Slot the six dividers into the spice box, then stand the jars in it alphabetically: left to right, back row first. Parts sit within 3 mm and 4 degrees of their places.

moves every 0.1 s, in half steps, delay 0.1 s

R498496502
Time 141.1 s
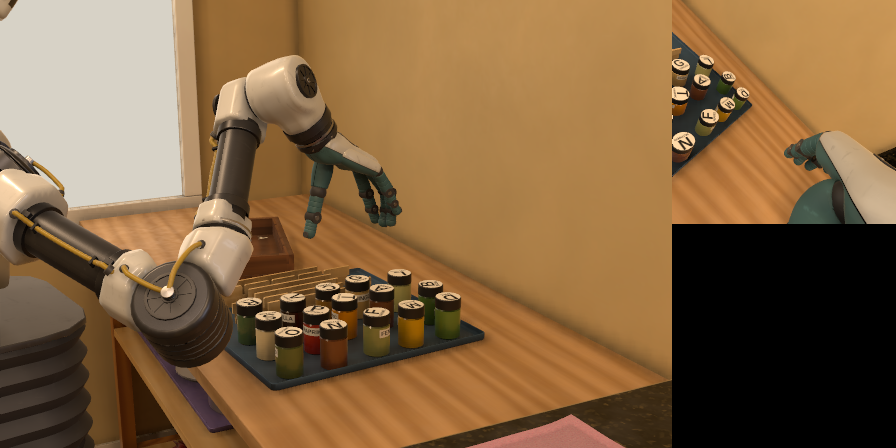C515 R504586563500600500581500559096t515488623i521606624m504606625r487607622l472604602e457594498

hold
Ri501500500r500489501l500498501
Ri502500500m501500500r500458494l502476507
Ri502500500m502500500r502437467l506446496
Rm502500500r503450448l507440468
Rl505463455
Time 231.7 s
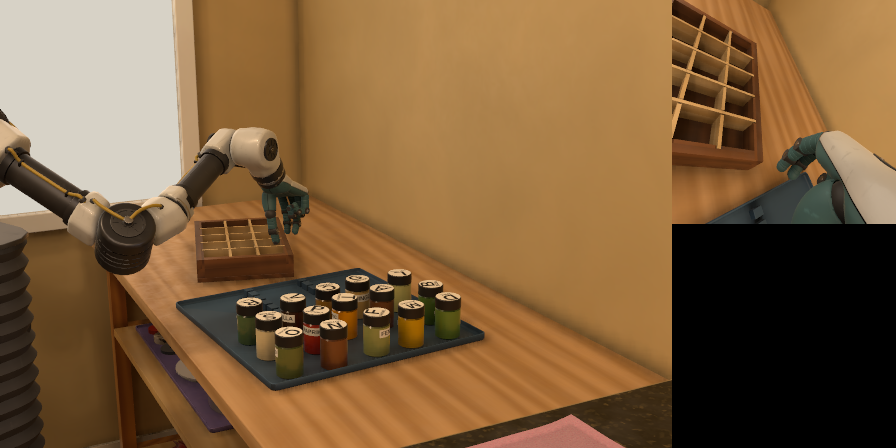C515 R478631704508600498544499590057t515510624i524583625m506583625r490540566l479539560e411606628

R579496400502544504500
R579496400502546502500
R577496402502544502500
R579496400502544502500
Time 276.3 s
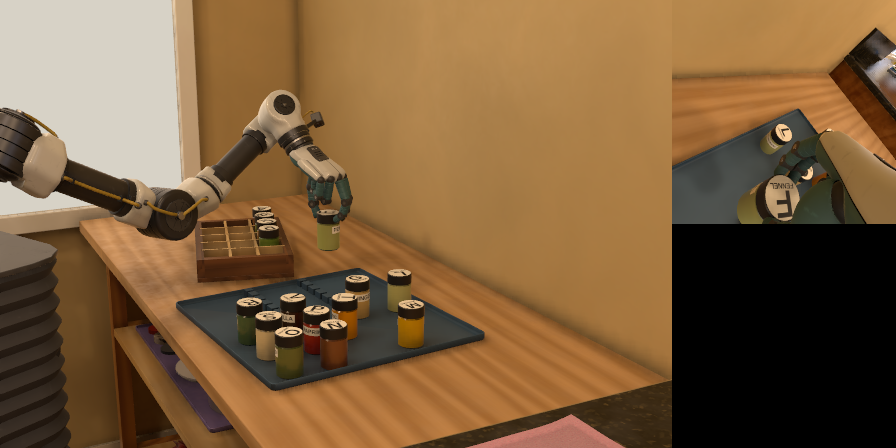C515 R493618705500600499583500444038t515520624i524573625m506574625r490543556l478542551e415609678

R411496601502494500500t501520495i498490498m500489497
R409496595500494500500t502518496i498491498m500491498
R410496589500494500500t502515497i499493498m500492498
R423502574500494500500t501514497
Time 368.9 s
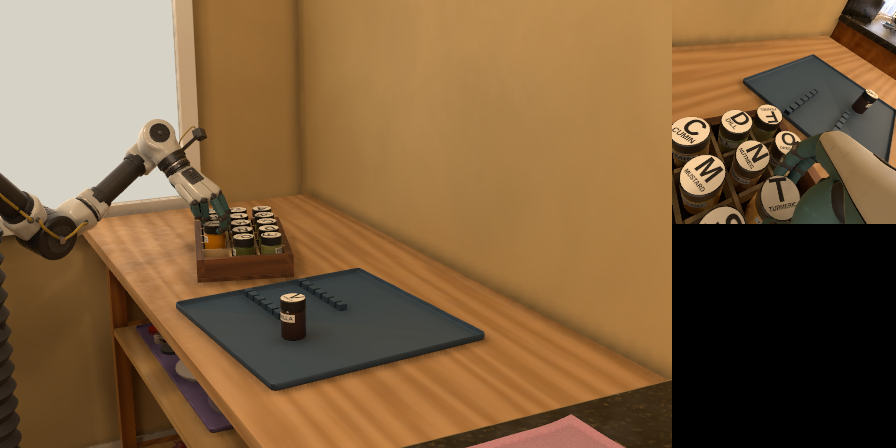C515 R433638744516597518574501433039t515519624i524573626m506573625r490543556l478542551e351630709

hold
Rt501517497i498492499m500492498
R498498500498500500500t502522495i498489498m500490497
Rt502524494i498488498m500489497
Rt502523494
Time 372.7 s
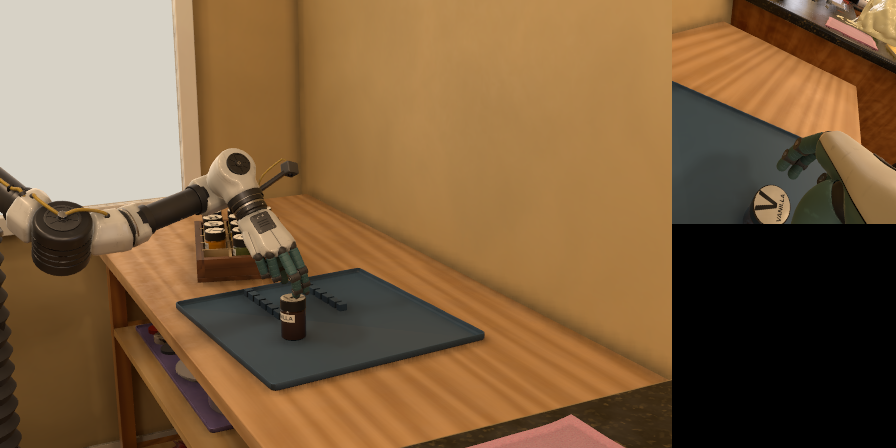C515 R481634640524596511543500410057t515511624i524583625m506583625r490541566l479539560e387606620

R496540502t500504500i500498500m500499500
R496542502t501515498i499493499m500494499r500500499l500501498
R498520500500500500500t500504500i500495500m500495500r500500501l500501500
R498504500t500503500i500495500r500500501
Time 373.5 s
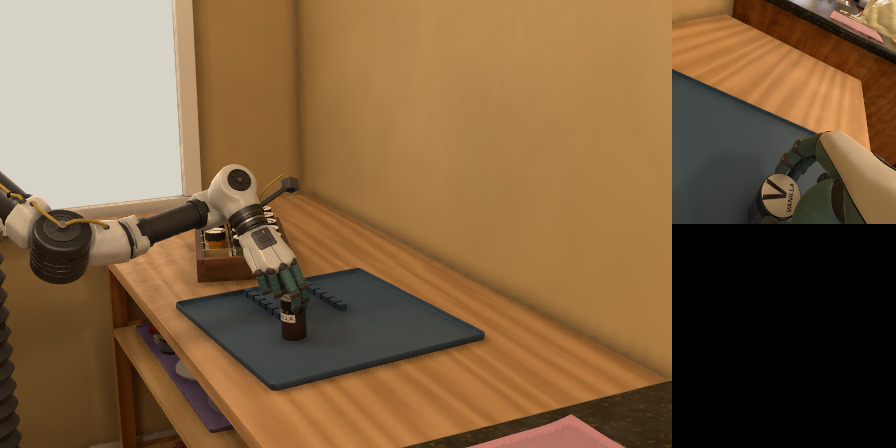C515 R481641640524596511544500410038t515522624i524576625m506576625r490540565l478540558e386610622

R496492498t503533489i498482496m500483495r500500497l501501497
R496474500500498500500i498481496r500500497
R497448506500494500500t503531489i498482496m500484495r500500497l500500498
R497420528500490500500t503528491i499485497m500486496r500500497l500500498
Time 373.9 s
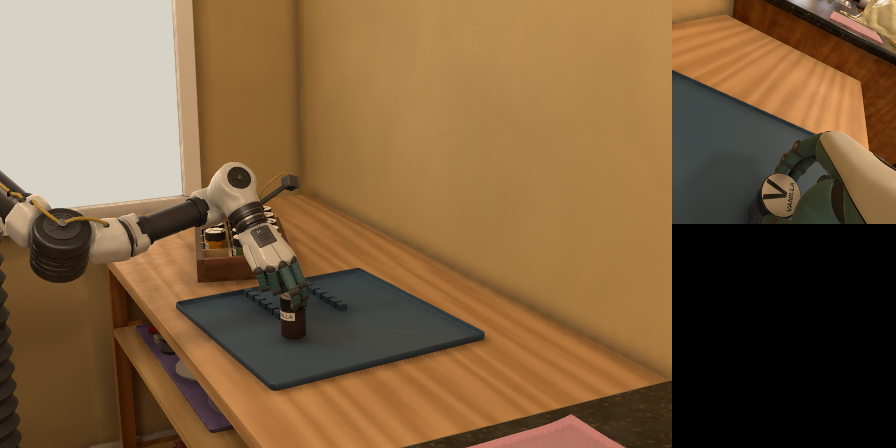C515 R481638640523597512545500411038t515523624i524575625m506576625r490540561l479540555e387608621

R495408555500486500500t502524493i499487498m500489497l500500498
R494418587500484500500t502521494i499489498m500490497r500501497l500501498
R493436611500484500500t502519495i498490498m500491498l500501498
R486456626500484500500t502517496m500492498l500501498
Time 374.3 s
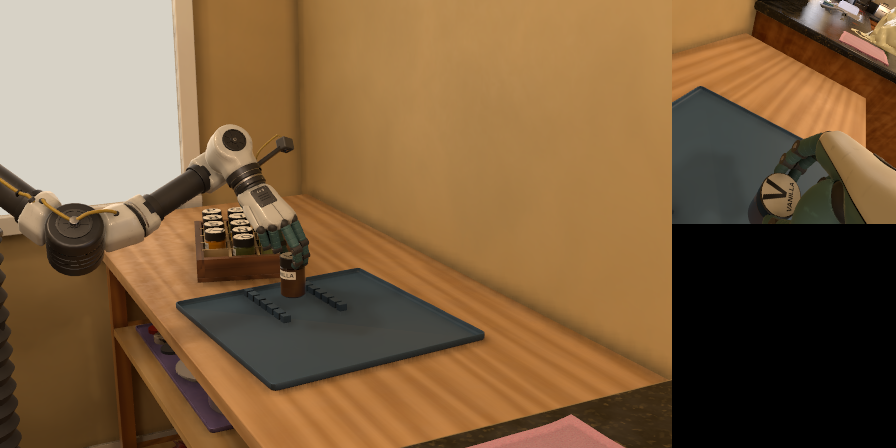C515 R480622656522597514554500416038t515522624i524575625m506576625r490541558l478541552e392612636

R480468628500484498500i498491498r499501498
R472480627500486498500
R464486626500486500500t502520495i499489498m500490498r500501499
R451492623500486500500t502524493i499487498m500489497r500501500
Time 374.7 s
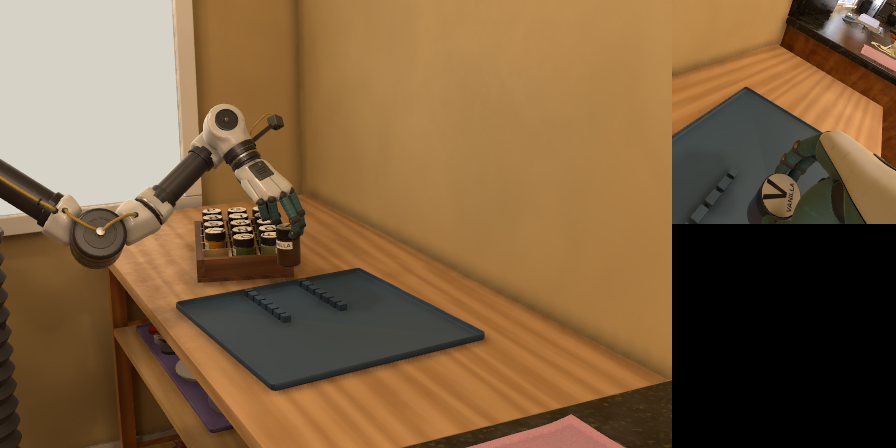C515 R475618682520597516562500422038t516522624i524575625m506576625r490542556l478542551e391618663

R441494620500486500500t502526493i499486498m500488497
R430496613500488500500
R424496606500490500500
R413496599500490500500t503523493i498487497
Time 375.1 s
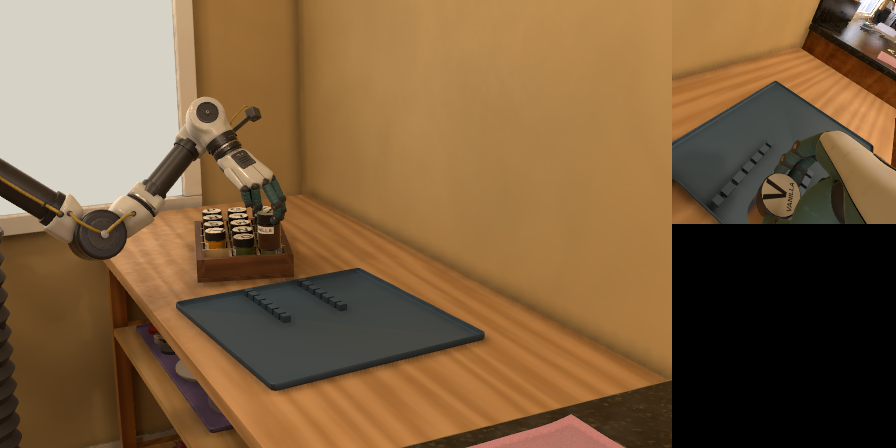C515 R463618705519597517569500427038t515523624i524575626m506576625r490543556l478542551e383623683

R404496593502490500500t502521494i498488497m500490497
R402496588502492500500t502519495i498489498
R403498582500494500500i499490498m500491497
R420502564500494500500t502520495m500491498
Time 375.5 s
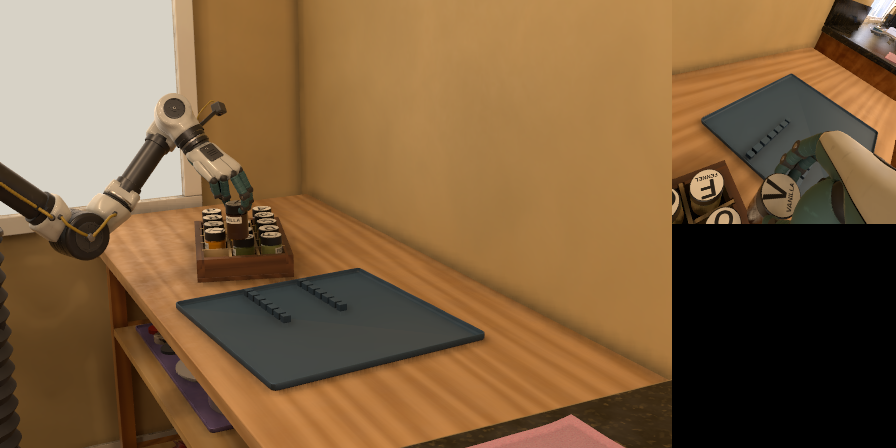C515 R444618723518596519573500431038t516522624i524575625m506576625r490543556l478542551e368627701

R438506546t502521495i499489498
R468504523500498502500
hold
hold
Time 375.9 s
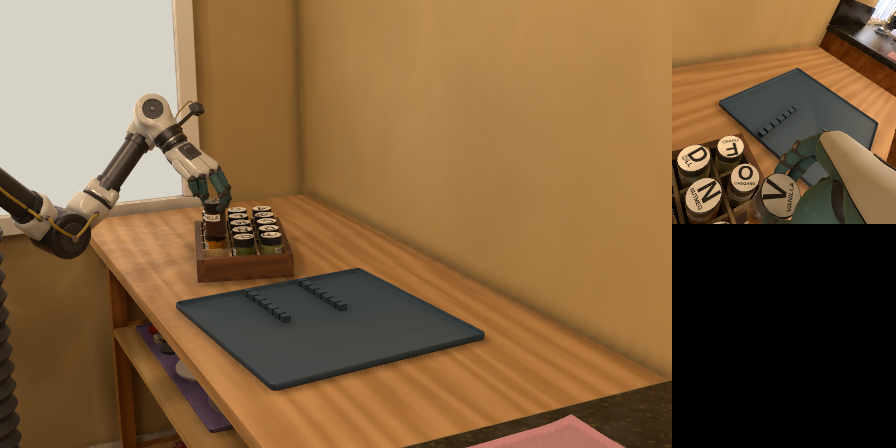C515 R436619730517597519574500433038t516522624i524575625m506576625r490543556l478542551e360628706

hold
hold
R494524501t502519495i498490498
R492556499
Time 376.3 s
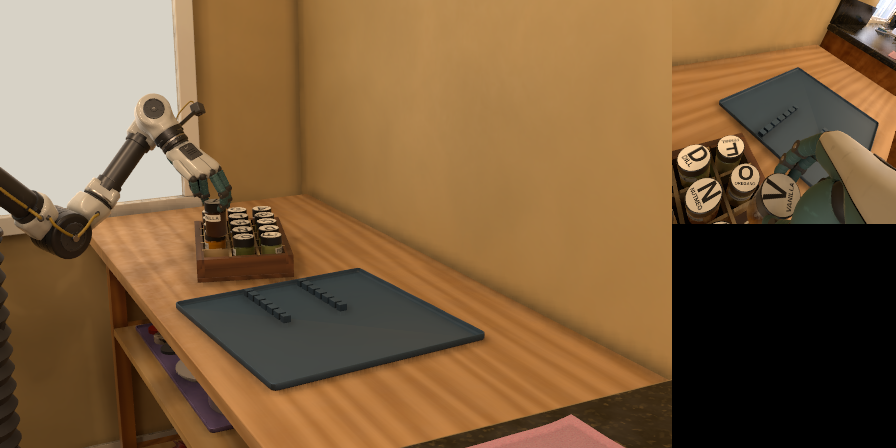C515 R436623730517597519574500433038t516522624i524575625m506576625r490543556l478542551e360628706

R492582499
R496580498t502521494i499489498m500490497
R498564500t502522494i499488498
R498542500t502523494m500489497
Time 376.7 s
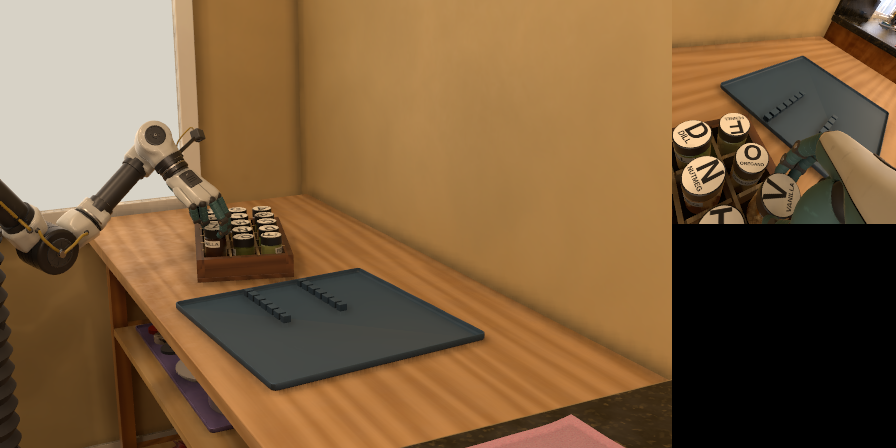C515 R435637729517597519574500433038t516522624i524575625m506576625r490543556l478542551e354635700

R496518500i498487498
hold
R496498500i498488498
hold
Rt502521495m500490498
R498498500500498500500t501511498i499494499m500495499
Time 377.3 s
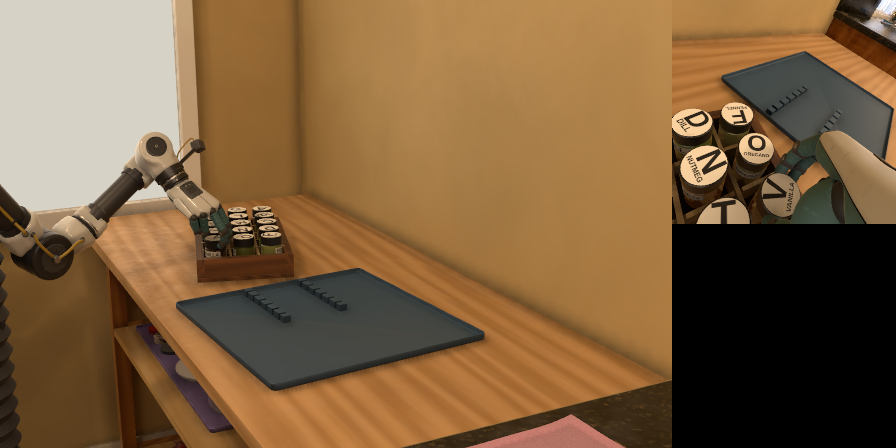C515 R435639730517597519574500433038t516522624i524575625m506576625r490543556l478542551e353636699

Rt500501500i500499500m500499500
R498498498500498500500t500498500i500502500m500502500
Rt500496500i500504500m500504500
R498484500500498500500t500490500i500509500m500509500r500499502l500499501
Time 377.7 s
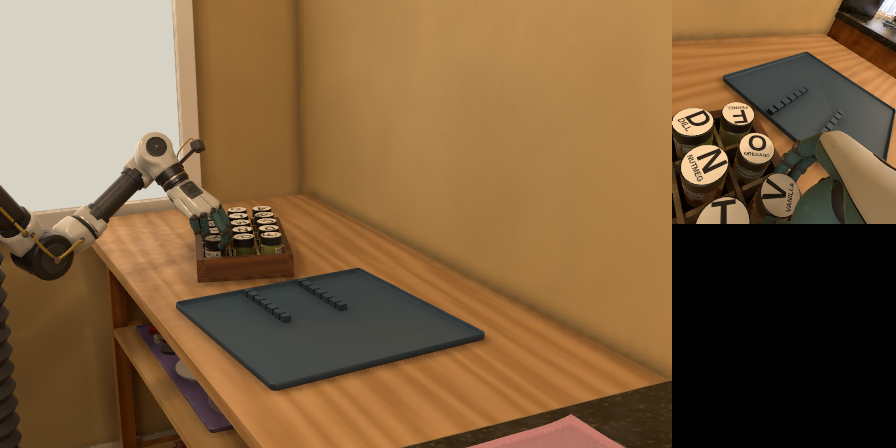C515 R435640729517597519575500434045t516518624i524579626m506579625r490543556l478542551e353636699

R498458500t499489500r500499504l501497503
R507434493498494500500t499493500i500503500m500503500l501498505
R522424482494490505500t499498500r500499506l500499503
R545428464491486507500r500499505l500500502
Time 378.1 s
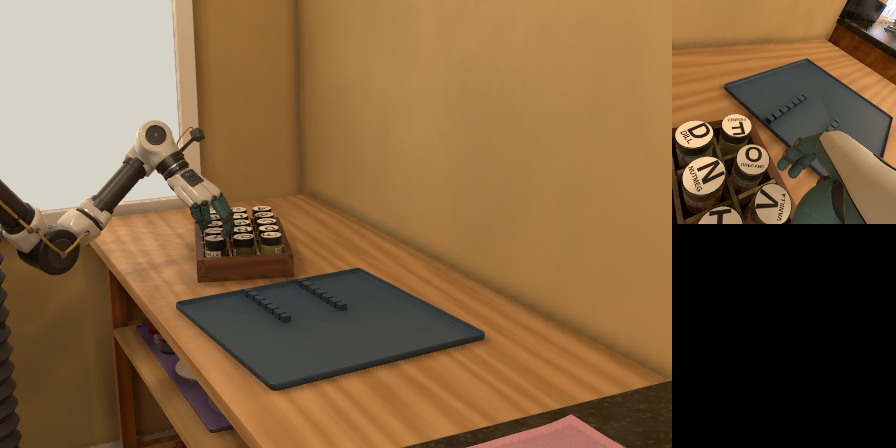C515 R437630728515597518577500437059t515510624i524584626m506584625r490541561l479539555e358633700

R565438446489482507500r500499505l500500502
R578458428489480507500r500500502
R580474414489480507500r500500501l501500502
R571486405489480507500
